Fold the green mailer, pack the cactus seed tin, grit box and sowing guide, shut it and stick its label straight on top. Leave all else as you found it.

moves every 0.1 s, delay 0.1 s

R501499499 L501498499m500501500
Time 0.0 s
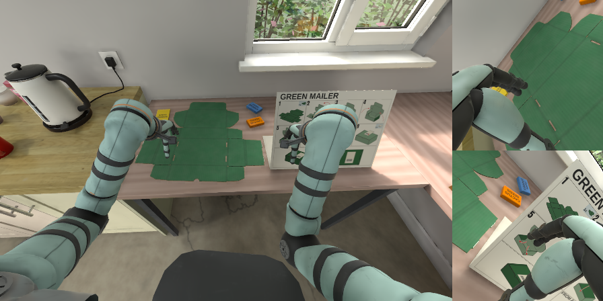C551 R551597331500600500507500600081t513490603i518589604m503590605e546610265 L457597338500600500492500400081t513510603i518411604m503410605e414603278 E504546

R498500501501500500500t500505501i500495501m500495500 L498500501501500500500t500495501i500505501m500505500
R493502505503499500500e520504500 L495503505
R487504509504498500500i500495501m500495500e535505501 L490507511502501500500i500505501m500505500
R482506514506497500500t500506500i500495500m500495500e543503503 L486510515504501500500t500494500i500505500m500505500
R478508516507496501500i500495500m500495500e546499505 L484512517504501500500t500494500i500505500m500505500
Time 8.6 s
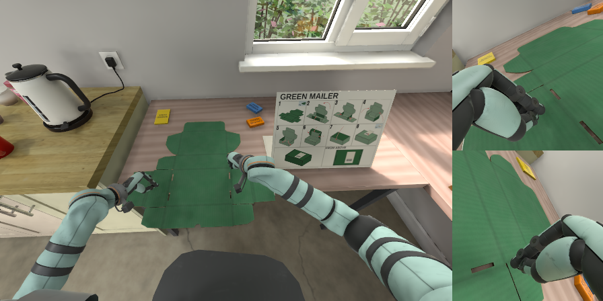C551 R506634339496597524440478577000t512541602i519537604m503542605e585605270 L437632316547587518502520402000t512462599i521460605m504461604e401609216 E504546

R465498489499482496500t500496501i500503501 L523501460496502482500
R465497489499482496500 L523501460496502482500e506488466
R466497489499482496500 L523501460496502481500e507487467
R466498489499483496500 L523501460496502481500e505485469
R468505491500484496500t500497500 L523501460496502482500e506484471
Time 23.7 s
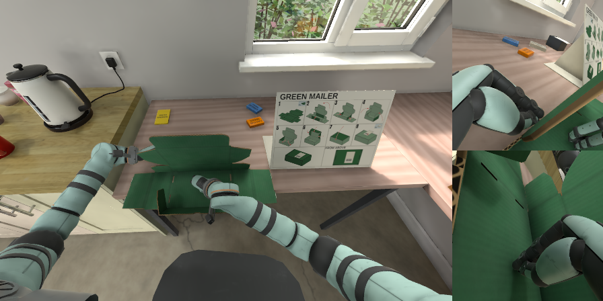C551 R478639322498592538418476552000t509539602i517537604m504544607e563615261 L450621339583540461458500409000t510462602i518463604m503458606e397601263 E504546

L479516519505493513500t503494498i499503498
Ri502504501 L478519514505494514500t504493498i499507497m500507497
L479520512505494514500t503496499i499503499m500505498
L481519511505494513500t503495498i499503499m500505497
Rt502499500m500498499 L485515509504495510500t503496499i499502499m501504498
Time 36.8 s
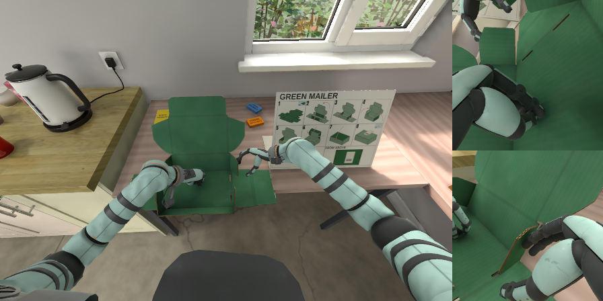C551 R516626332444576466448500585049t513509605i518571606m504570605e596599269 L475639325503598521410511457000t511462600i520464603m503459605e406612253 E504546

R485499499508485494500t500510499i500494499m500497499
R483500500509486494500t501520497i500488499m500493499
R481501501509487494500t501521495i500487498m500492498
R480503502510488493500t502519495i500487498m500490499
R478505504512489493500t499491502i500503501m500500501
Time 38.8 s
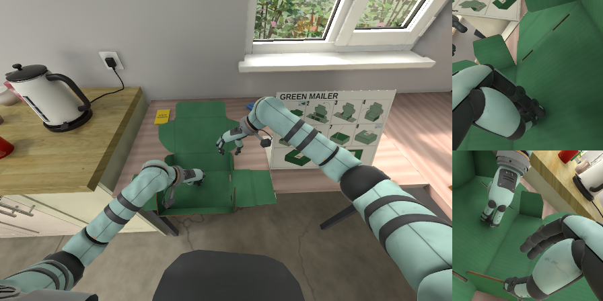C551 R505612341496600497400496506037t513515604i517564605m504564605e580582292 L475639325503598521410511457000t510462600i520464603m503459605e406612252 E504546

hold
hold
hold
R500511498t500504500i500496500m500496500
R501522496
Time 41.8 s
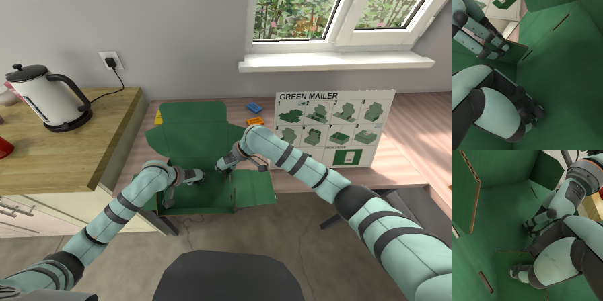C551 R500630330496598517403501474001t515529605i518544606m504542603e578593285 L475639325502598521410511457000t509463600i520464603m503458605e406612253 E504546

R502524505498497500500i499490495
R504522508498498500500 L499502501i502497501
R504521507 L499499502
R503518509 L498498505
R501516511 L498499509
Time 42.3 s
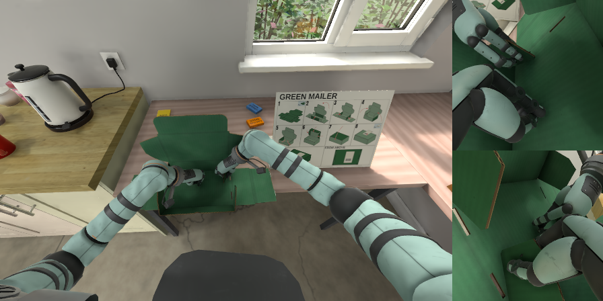C551 R499635331495599516405500470000t520533604i517544606m504542603e576595286 L474639325502598521410511457000t509464600i520463604m503458605e406612254 E504546

R501515512 L498500510i501498501
R501515512 L497500510
R502517510 L498500507i500498501
R503520507 Li499499500
hold
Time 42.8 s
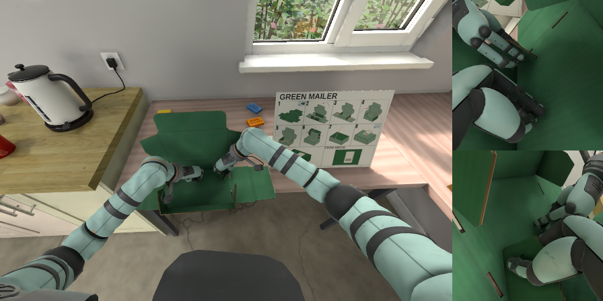C551 R498636334495599515405500470000t522534603i517544606m504542603e573594287 L473639329502598521410511457000t509464600i521461604m503458605e406611257 E504546

R504517505 Li499500500
Li499500501
Li498500500
hold
hold
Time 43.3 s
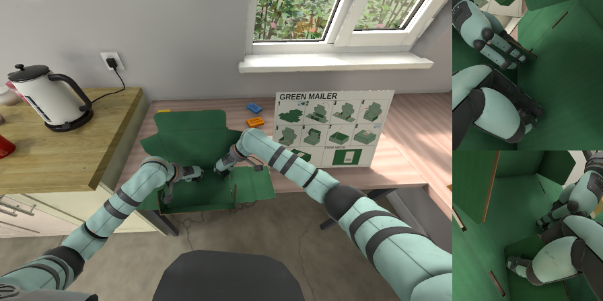C551 R498637334495599515405500470000t522535603i517543606m504542603e573594287 L473639329502598521410511457000t509464600i519461604m503458605e406611257 E504546

L501501504
L501502505
L500502505
Lm500501500
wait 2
L500491503498497499500
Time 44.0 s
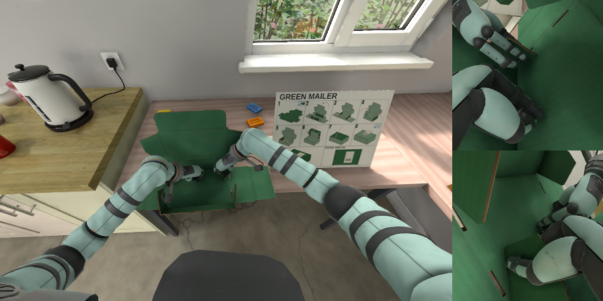C551 R498637334495599515405500470000t522535603i517543606m504542603e573594287 L473639329502598521410511457000t508465600i518462604m503458606e406611257 E504546

L498480503497493497500m500501499
L490473500496489494500t499502501i500497501m500499500e494498495
L480470497495486492500t498505502i500493502m500495500e488497488
L470471494495484492500t498511502i501489501m499490500
L464475492495484492500t500506502i500491501m500494500
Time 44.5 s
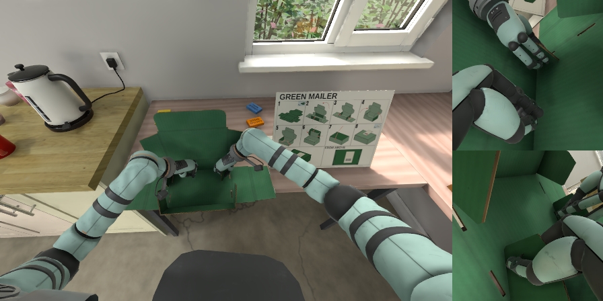C551 R498637334495599515405500470000t522535603i517543606m504542603e573594287 L468628328507598516419516443000t507466601i518461604m503456606e403609255 E504546

L462479490495484492500t502508501i500488500m501492500
L462483489495484492500t503503501i500493500m501497500e481490469
L461491486494484492500t503507501i500491500m501492500e485493463
L461499483494484493500t502503501i500496500m500496500e489493457
L460504482495484493500t502507501i500492500m500492500e493493453
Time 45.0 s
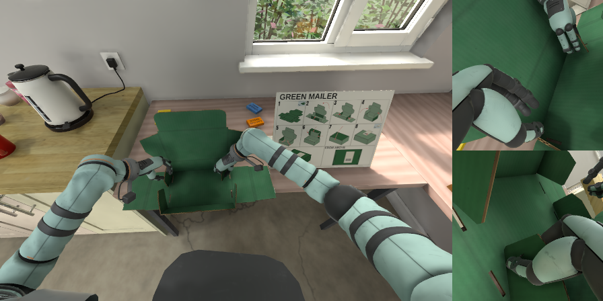C551 R498637334495599515405500470000t522535603i517543606m504542603e573594287 L448617320519598511443520420018t509476603i518447605m503446606e392604239 E504546

L459507481495484492500t502502501i500497500m500498500e497492451
L460510480494484492500t502507500i500493500m500494500e502492453
L462511480494483493500t501502500i500498500m500498500e506493456
L465517480495483493500t501507500i500493500m500493500e512495458
L468523480495484492500t500502500i500498500m500498500e516498461
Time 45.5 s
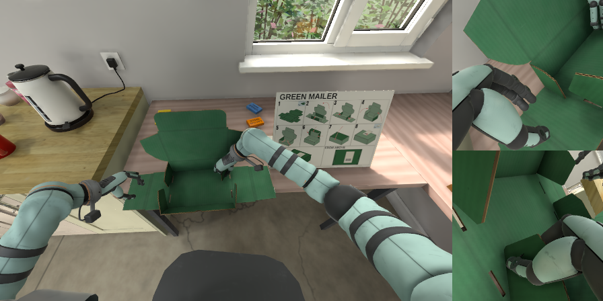C551 R498637334495599515405500470000t522535603i517543606m504542603e573594287 L426621308531595510474518405033t512484604i518438605m503438606e391600214 E504546

L470526479494484492500t501506501i500493500m500494500e519499466
L471528478494484493500t501502501i500498500m500498500e520499470
L472528479495484493500t501506500i500493500m500493499e520498474
L474528481495485493500t500510500i500490500m500489500e518499479
L484528489497491493500t500515500i500485500m500485500e514503491
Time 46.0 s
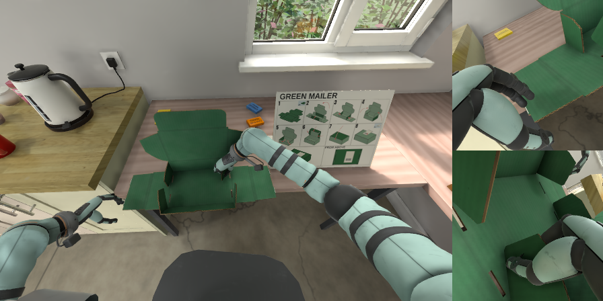C551 R498637334495599515405500470000t522535603i517543606m504542603e573594287 L409635295542590512506511401045t513489605i518432606m503432606e401599195 E504546

L496528498499498493500t500517499i500487500m500483500e510508501
L501527503500500493500t500513498i500491499
L503525504501500492500i500493498m500493499
L510515503501501488500
L517502504503502485500
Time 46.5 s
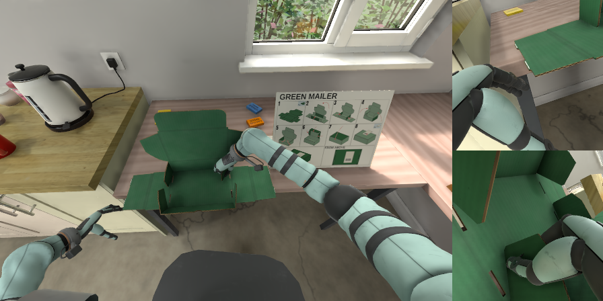C551 R498637334495599515405500470000t522535603i517543606m504542603e573594287 L406650292554583515515508401081t512509604i518414605m503411605e407603195 E504546

L517488505507501487500
L514478505510500491500
L513473504512500495500
L515471503514500498500
L518472503515499501500i501501501
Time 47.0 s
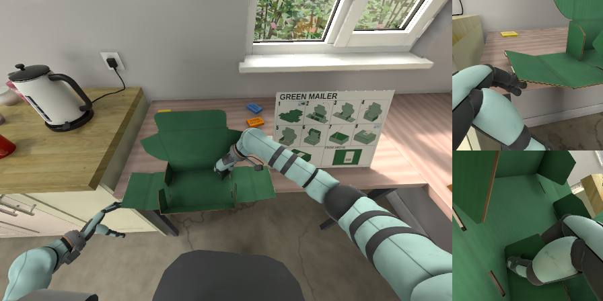C551 R498637334495599515405500470000t522535603i517543606m504542603e573594287 L414642293570567525516520403081t512511603i517410603m503410605e412605194 E504546

L520473502515498503500i501502501
L522474502515497504500e528502488
L524476503515497505500i502502501e522498487
L526480504516497506500e522497488
L526485506515496507500e524499491
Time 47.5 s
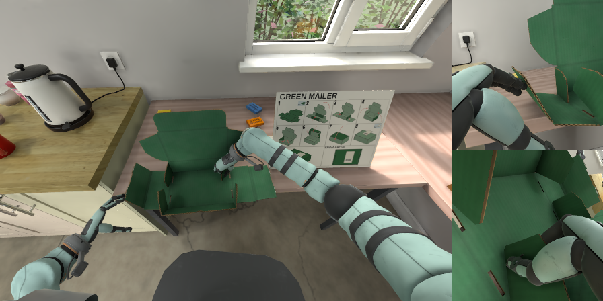C551 R498636334495599515405500470000t522535603i517543606m504542603e573594287 L424628293564561547518547414081t512511603i516412604m503410605e425605187 E504546

L522489506512496506500e520499494
L517492505509497504500i502499499e513499496
L509496505
L502500504501500501500i499499499
hold
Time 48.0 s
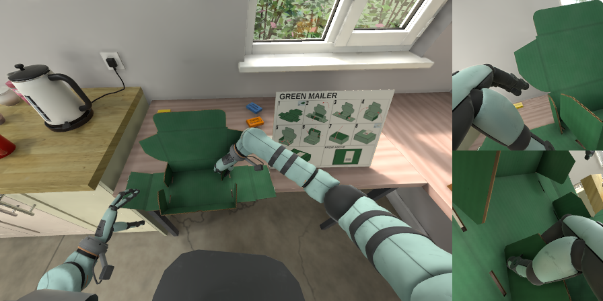C551 R498637334495599515405499470000t522535603i517543606m504542603e573594287 L434622295555556562518565426081t512511603i519414605m503410605e434605184 E504546

hold
hold
hold
hold
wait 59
R503515504499500499500 L493501502497501498500e482495498
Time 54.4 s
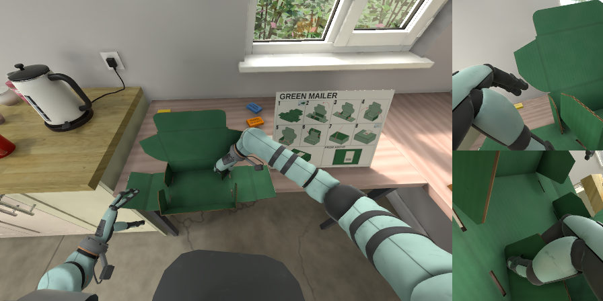C551 R498637334495599515405500470000t522535603i517543606m504542603e573594287 L434622295555556562518565426081t512511603i518412605m503410605e434605184 E504546

R503515504498500498500 L484502501493502496500e467490497
R502515504498499497500 L474504499489504494500e459487500
R502514504498498496500 L467505498486505492500e454484502
R502513504497498496500 L464506498485505492500e453481505
R502512504497499496500 L464506499485504492500e456480508
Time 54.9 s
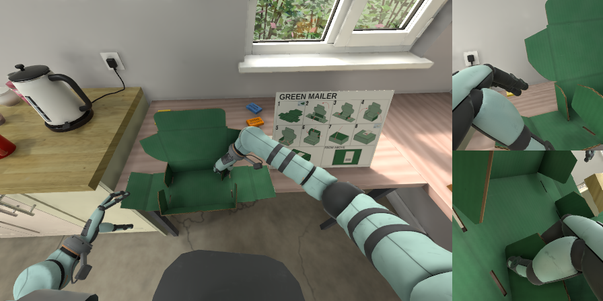C551 R498637334498599512405502468000t522535603i517543606m504542603e571593289 L423624293564559550518552416081t512511603i518412605m503410605e416600184 E504546

R502512503497499496500 L466508499486504492500e462482510
R502511502497499497500 L470512499487504493500
R502511502497499497500 L479521501492502496500
R502511502498499498500 L491530503496501499500
L500533504
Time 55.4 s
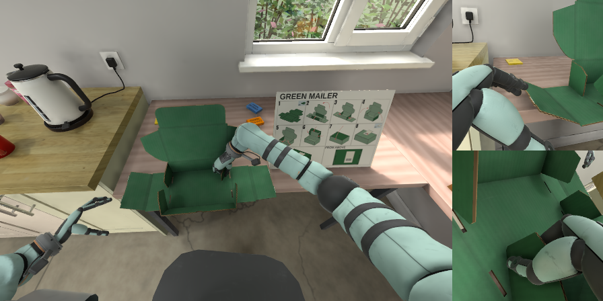C551 R498637334504600507406506466000t522535603i517543606m504542603e568590291 L407630290575559532517529406081t512511603i518412605m503410605e399593190 E504546

L507531504
L519523505
L529512506
L530496506502499502500
L527482504505498503500
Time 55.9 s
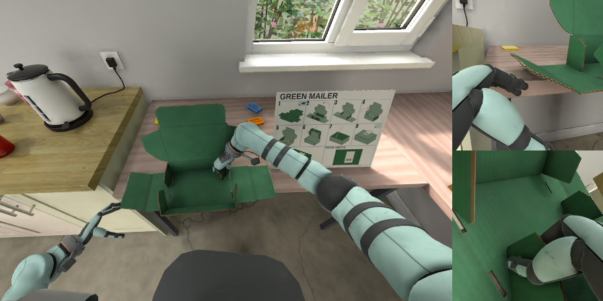C551 R498637334504600506406506465000t522535603i517543606m504542603e568589291 L414645292575559531517528405081t512511603i518412605m503410605e405601194 E504546

L522473503507498504500
L519469503509497505500
L521469503511496506500i501498499
L524472503513496507500
L526478502514496508500i502496499e533505489
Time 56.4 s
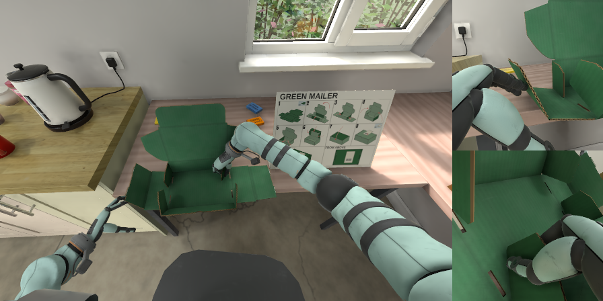C551 R498637334504600506406506465000t522535603i516543606m504542603e568589291 L426631294567560543519543412081t512511603i516413605m503410605e414600186 E504546

L527483503514495508500e531504491
L522487503511495506500i503495498e524502493
L516492503508497504500e517502496
L509496503505499502500e509501498
Le503501500
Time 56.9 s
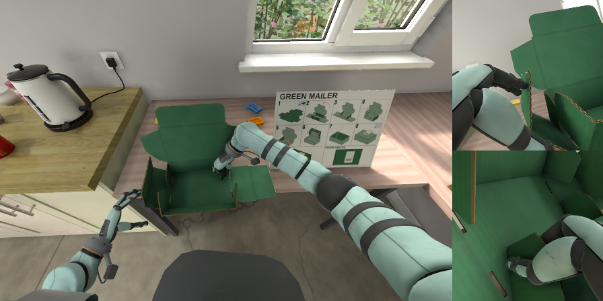C551 R498637334504600506406506465000t522535603i516542605m504542603e567589291 L437622295555556562519563425081t512511603i518411604m503410605e428602181 E504546

hold
L500500501
hold
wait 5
Li500497498
hold
